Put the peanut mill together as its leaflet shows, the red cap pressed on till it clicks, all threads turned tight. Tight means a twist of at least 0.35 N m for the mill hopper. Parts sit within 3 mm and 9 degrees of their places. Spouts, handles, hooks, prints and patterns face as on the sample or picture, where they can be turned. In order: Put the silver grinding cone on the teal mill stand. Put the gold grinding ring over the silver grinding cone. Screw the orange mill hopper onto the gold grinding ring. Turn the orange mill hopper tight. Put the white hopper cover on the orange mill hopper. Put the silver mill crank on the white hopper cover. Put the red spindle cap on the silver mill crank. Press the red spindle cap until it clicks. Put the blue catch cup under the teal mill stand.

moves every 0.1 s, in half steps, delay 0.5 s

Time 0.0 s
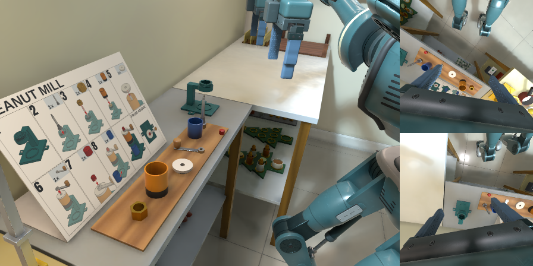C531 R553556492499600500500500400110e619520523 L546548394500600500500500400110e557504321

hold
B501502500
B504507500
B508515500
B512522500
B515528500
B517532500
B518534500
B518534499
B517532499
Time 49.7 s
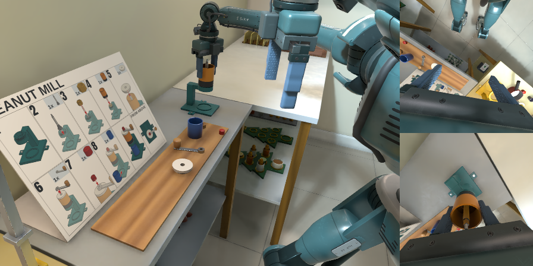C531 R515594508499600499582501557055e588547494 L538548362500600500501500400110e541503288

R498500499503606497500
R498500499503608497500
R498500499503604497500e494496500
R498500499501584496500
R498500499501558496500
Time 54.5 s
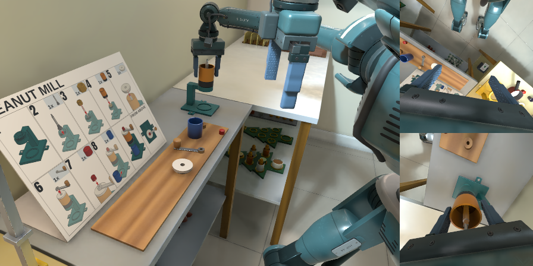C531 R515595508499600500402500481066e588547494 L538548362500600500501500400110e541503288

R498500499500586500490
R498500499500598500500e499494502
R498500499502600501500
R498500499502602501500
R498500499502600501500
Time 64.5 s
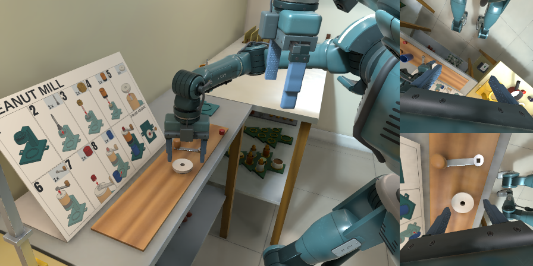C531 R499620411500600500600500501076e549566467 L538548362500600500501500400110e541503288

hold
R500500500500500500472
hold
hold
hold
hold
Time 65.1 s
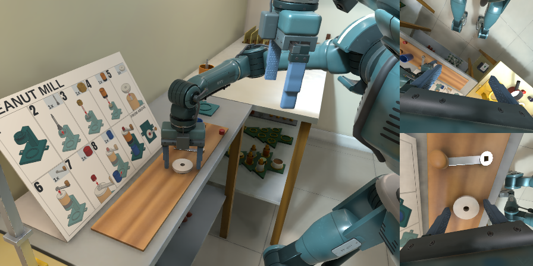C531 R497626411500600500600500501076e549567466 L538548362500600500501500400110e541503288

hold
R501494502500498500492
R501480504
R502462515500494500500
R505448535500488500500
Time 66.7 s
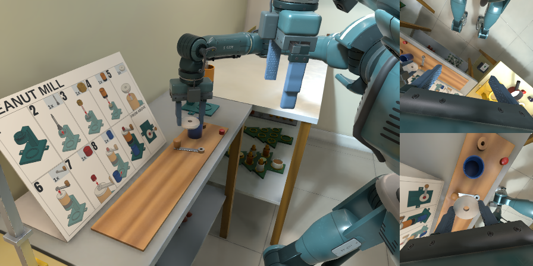C531 R502603437500600500597500525053e562555482 L538548362500600500501500400110e541503288

R518452599500478500500
R517454601500480500500
R517454602500480500500
R515458600502478501500
R517460602502478499500
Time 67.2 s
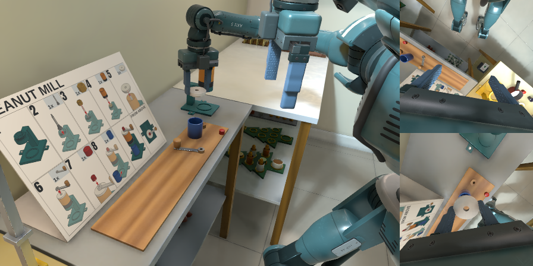C531 R507588465500600500590500544053e577548491 L538548362500600500501500400110e541503288

R515470594501480498500
R514484583500484500500
R510504561502488501500
R507522535502492501500
R502532513
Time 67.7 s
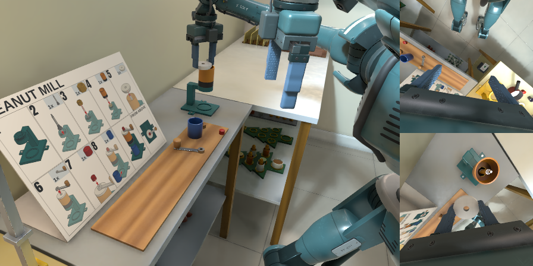C531 R511577489500600500581501559053e583545493 L538548362500600500501500400110e541503288

R501532502500498500500
R500524500
hold
hold
hold
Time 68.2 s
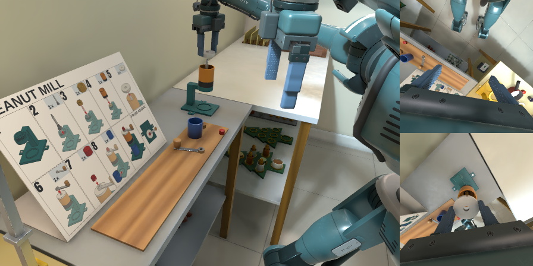C531 R515575507500600500573500569053e584544493 L538548362500600500501500400110e541503288

R500500500
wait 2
R501502498
R501506498
R501510498
R500510500
R500510500
R500510500
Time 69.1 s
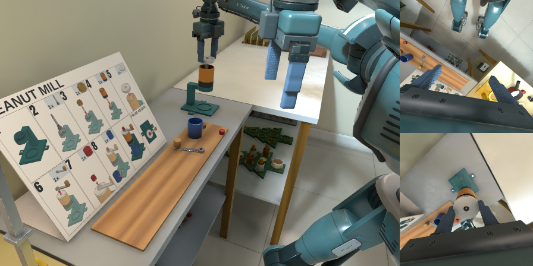C531 R515580508500600500572500569053e586545494 L538548362500600500501500400110e541503288

R500510500
R500510500
R500510500
R500510500
R500510500
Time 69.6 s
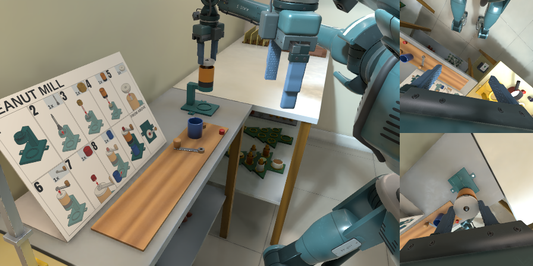C531 R515582508500600500572500569053e586546494 L538548362500600500501500400110e541503288

R500510500
R500508500
hold
hold
R500502500501500498519
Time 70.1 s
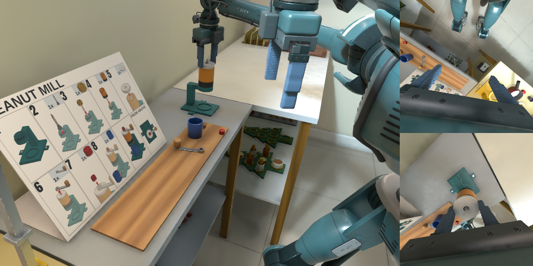C531 R515585508500600500572500569053e587546494 L538548362500600500501500400110e541503288

R500500500
hold
R500494500
R501484498500498500500
R499470496500496500500
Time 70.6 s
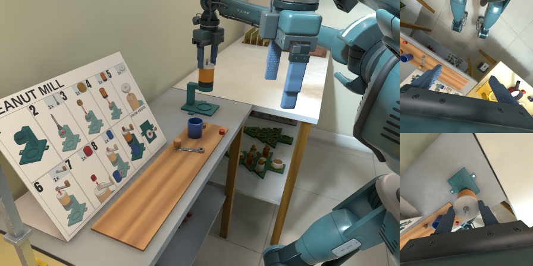C531 R515586508499600500572501569053e587546494 L538548362500600500501500400110e541503288

R499460481500492500500
R498458462500488500500
R496476432500484500500e499492502
R495498409500480500500e499496502
R496522397500478500500e500502500
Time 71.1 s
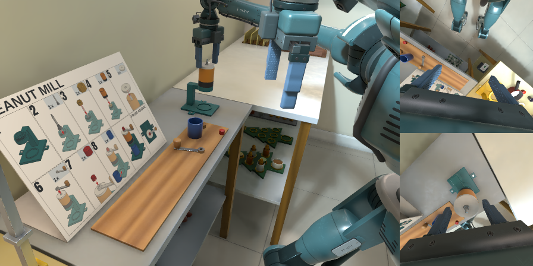C531 R515583507500600500571500570072e586546494 L538548362500600500501500400110e541503288

R495536393498478499500
R495548393498478499500
R495552395498478499500
R496556397498478499500
R496556399498478499500
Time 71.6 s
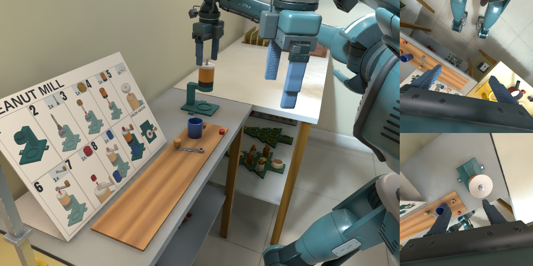C531 R514578492500600501561499579072e586545494 L538548362500600500501500400110e541503288

R496560399498476499500
R495562401500476500500
R496566403499478502500e455522477
R497568410498478501500e455522475
R497572422498478499500
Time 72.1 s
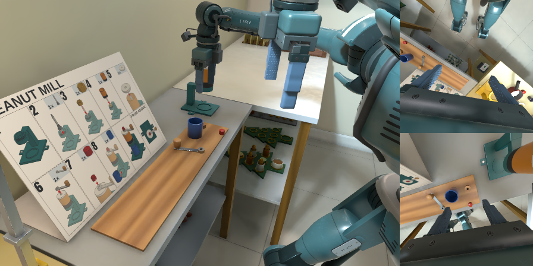C531 R512591464500600500544499590072e582548492 L538548362500600500501500400110e541503288

R497572439500482500500
R498560462500486500500
R501542484499492502500
R501522496499496502500
hold
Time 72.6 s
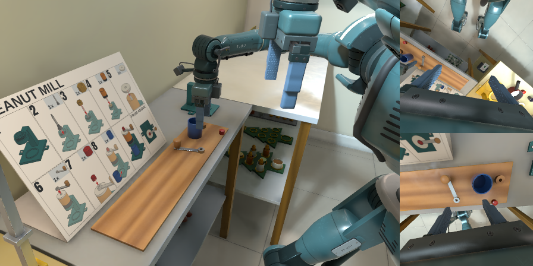C531 R511608439500600500524500597072e570554487 L538548362500600500501500400110e541503288

R498500499
hold
hold
hold
hold
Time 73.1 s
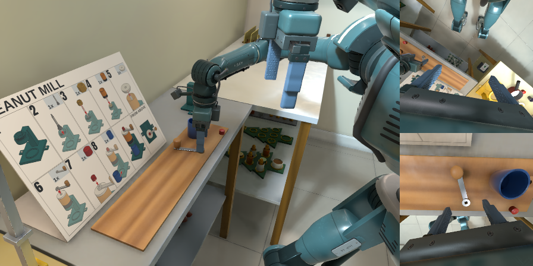C531 R511620432500600500515500599072e566560483 L538548362500600500501500400110e541503288

hold
R500514500500500500467
R500526500
R502534501
R500530500
R500520500
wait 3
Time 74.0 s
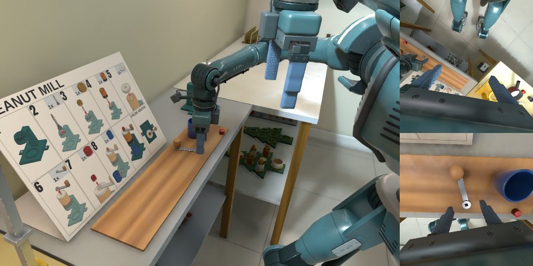C531 R510623432500600500516500599056e565561483 L538548362500600500501500400110e541503288

R502500501500500500461
hold
R500500500
hold
hold
hold
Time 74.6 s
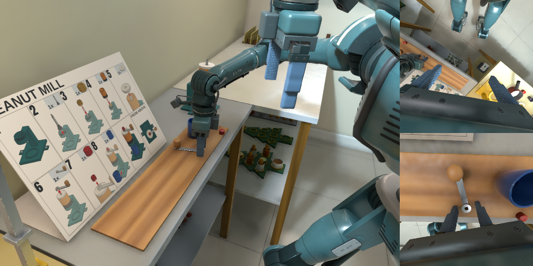C531 R511627432500600500515500599037e566562483 L538548362500600500501500400110e541503288

R500492500500502500500
R499478502500508500500
R500458508500516500500
R499442516500528500500
R500432529500536500500
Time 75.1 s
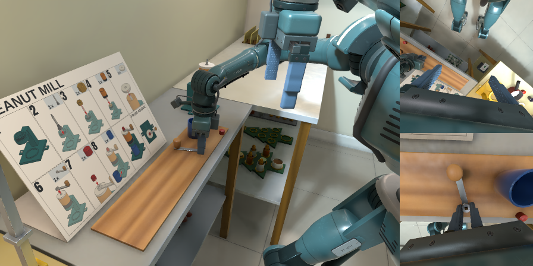C531 R511627432500600500515500599016e566562483 L538548362500600500501500400110e541503288

R501432540501540498500
R501434546500540500500
R502438552500540500500
R503444557500540500500
R502446559500540500500
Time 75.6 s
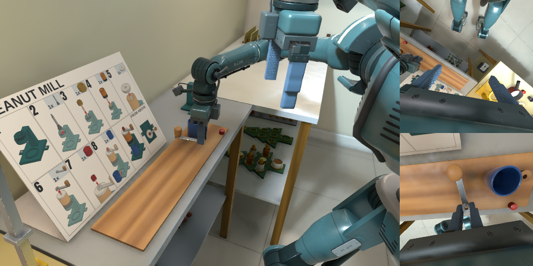C531 R511615436500600500534500594016e568558485 L538548362500600500501500400110e541503288

R501448561500540500500
R503450563502540499500
R503452563502540499500
R502452565502540501500
R502452565500540500500
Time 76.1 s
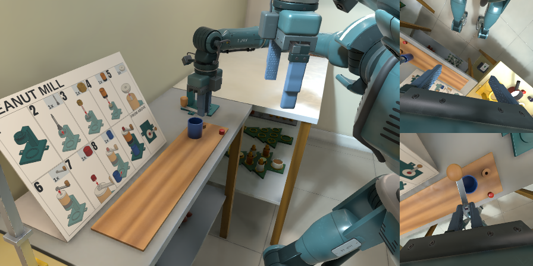C531 R512599449500600499565501576016e575552490 L538548362500600500501500400110e541503288

R504452566500540500500
R502454565502538501500
R502454567502540501500
R502456567502540501500
R504458568500540500500
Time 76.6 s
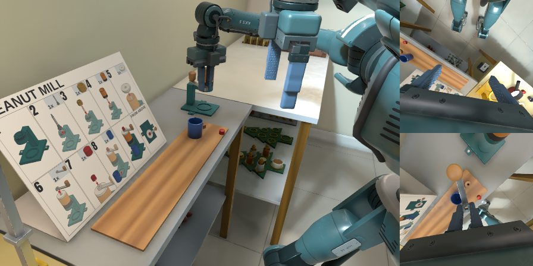C531 R513586466500600500588500547016e581548492 L538548362500600500501500400110e541503288

R505462570500540500500
R504464572502540501500
R504470574502540499500e498486499 Le499500502
R503480576502540499500
R503500570502538501500
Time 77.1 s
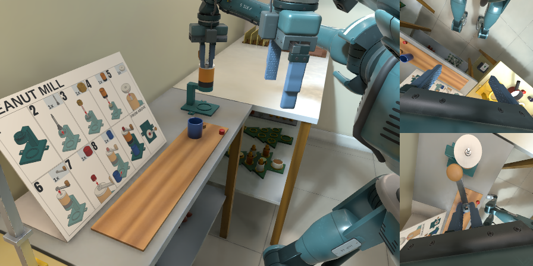C531 R513576482500600500599500516016e583546493 L538548362500600500501500400110e541503288

R503526555502536501500
R502542538502530501500
R501542519502522501500
R501530504500512500500
hold
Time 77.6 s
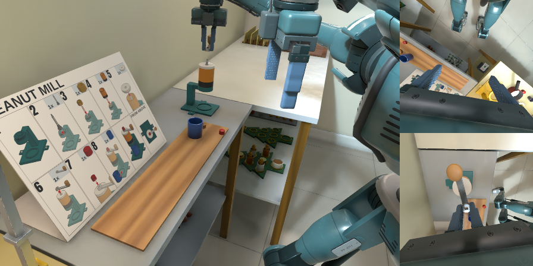C531 R515568501500600500598500480016e583543493 L538548362500600500501500400110e541503288

hold
R500500500
R500500500
hold
hold
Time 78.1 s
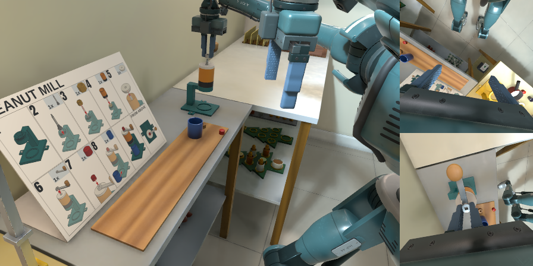C531 R515577508500600500592500460016e585544494 L538548362500600500501500400110e541503288

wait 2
R500502500
R499504498
R499508498
R498510499
R500510500
R500510500
R502510501
R502510501
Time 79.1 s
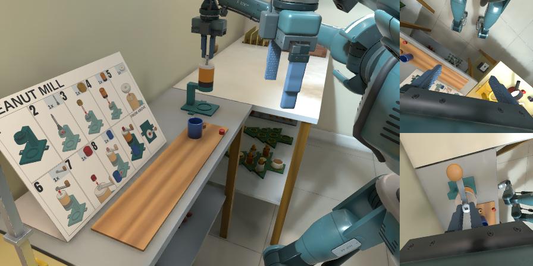C531 R515578508500600500592500461016e585545494 L538548362500600500501500400110e541503288

R500510500
R500510500
R500510500
R500510500
R500508500
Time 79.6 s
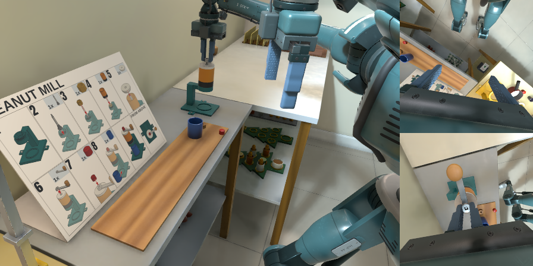C531 R515581507500600500592500461016e586545494 L538548362500600500501500400110e541503288

hold
hold
R500502500501500498522
R500500500
R500498500
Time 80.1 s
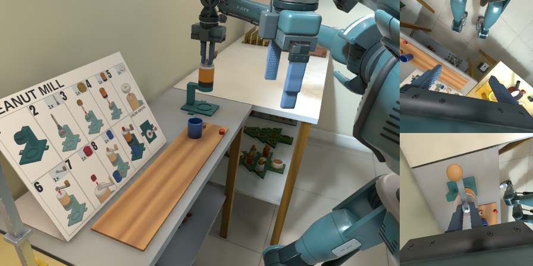C531 R515583507500600500592500461016e587545494 L538548362500600500501500400110e541503288

R500494500
R500486500500496500500
R501478496500492500500
R504476485499482502500
R509480469499472502500
R514494458500466500500
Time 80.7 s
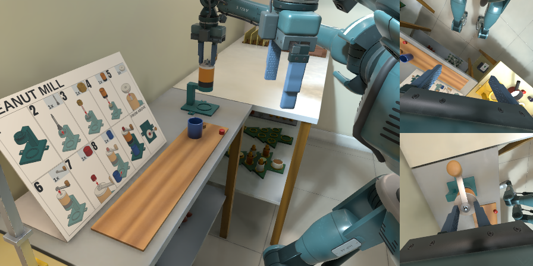C531 R515583507501600500592499461038e586545494 L538548362500600500501500400110e541503288

R514510450501464498500
R514522450498464499500
R514528452498464499500
R516530452498462499500
R516530452500462500500
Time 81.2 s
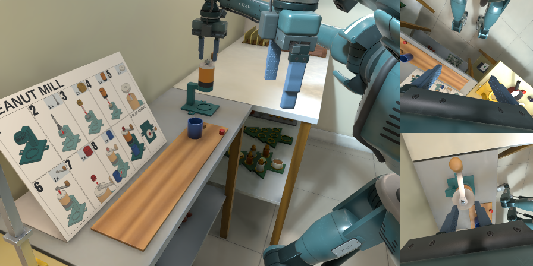C531 R516578504500600500596500472038e587545494 L538548362500600500501500400110e541503288

R514530452500462500500
R513532454498464499500
R513532456498464499500
R513534456498464499500
R513534456500462500500
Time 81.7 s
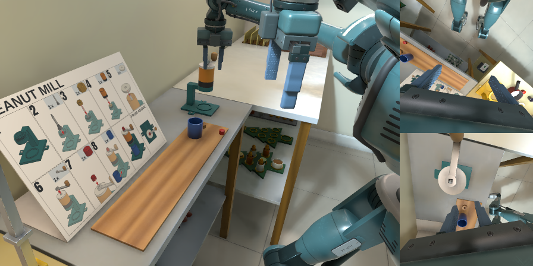C531 R520584490500600500600500509038e593545495 L538548362500600500501500400110e541503288

R515536456500462500500
R514538458498462499500
R513538460498464499500
R511540462500464500500
R510542463500464500500
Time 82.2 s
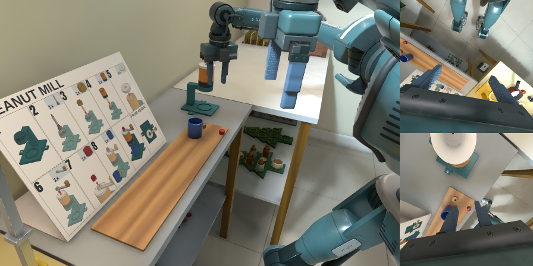C531 R523592479500600500593500538038e595546496 L538548362500600500501500400110e541503288

R510544463498462499500
R509546467498462499500
R508550473500462500500
R507550481500464500500
R505544489499472502500
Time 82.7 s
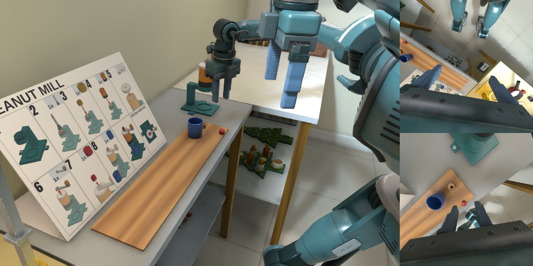C531 R526602469500600500575499567038e596547496 L538548362500600500501500400110e541503288

R502534494499482502500
R501518498500490500500
R500506500
R500500500
hold
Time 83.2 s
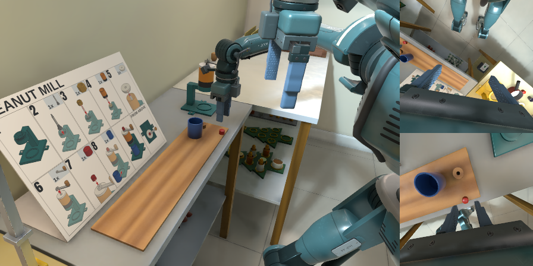C531 R528614461501600500548499588038e594549495 L538548362500600500501500400110e541503288

hold
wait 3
R498514499
R498530499
R500538500
R499534502
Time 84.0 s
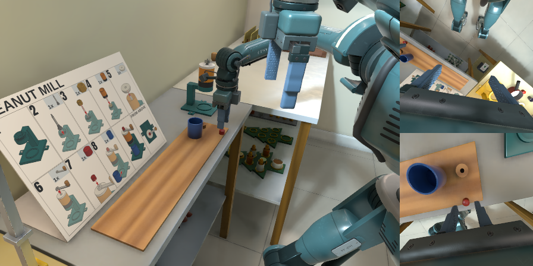C531 R528619460500600500540500592038e593550495 L538548362500600500501500400110e541503288

R500520500
hold
hold
R500500500500500500462
hold
hold
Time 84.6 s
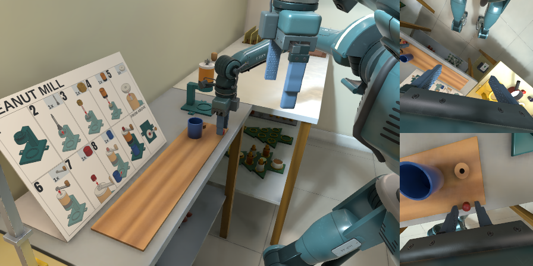C531 R528625460500600500540499592038e592552495 L538548362500600500501500400110e541503288

hold
hold
hold
R500498500
R499486502500496500500
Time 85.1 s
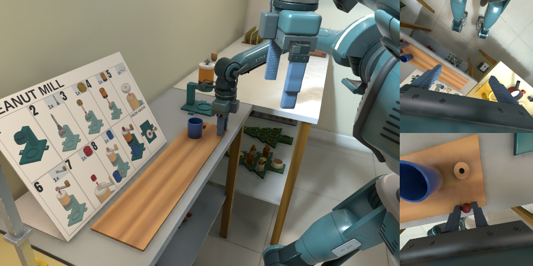C531 R528626460500600500540500592023e592552495 L538548362500600500501500400110e541503288

R499470504500490500500
R496454513498478499500
R493444523498466499500
R491440531500462500500
R490440535500460500500
R489442538500460500500
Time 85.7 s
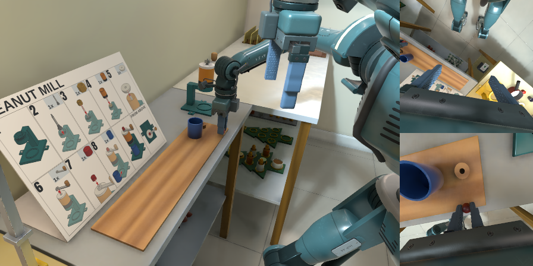C531 R528624460500600500538500592017e592552495 L538548362500600500501500400110e541503288

R488444540500460500500
R488444542500460500500
R488446542500460500500
R488448542500460500500
R485448544500460500500
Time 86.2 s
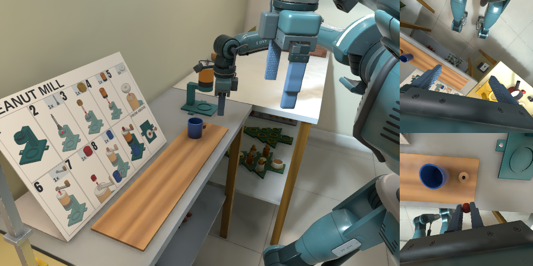C531 R526610467500600500508500600017e595548496 L538548362500600500501500400110e541503288

R485448544500460500500
R487448544500460500500
R487448544500460500500
R487448546501460498500e482490497 Le499500502
R487450546501460498500
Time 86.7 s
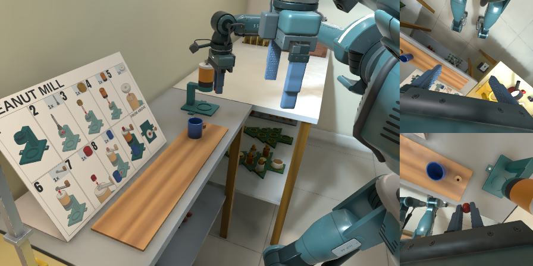C531 R523594480500600500468500595017e596546496 L538548362500600500501500400110e541503288

R486448548500460500500
R487454546500460500500
R486452550502460501500
R485456552502460501500
R486462550500462500500
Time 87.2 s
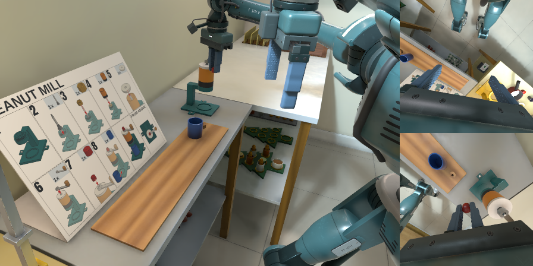C531 R520581490500600500440501580017e593545495 L538548362500600500501500400110e541503288

R488484540500468500500
R492504529500476500500
R495514517502486501500
R498516506
hold
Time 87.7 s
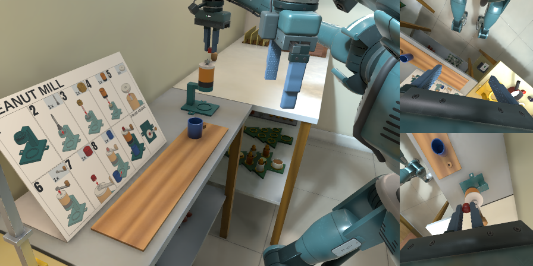C531 R517569503500600500415500553017e586543494 L538548362500600500501500400110e541503288

R500504500
hold
hold
hold
hold
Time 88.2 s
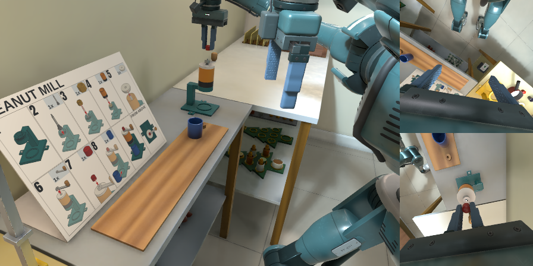C531 R515570508500600500408500540017e583543493 L538548362500600500501500400110e541503288

hold
R500504500
R500508500
R501510498
R501512498
R500512500
R500512500
R500512500
R500512500
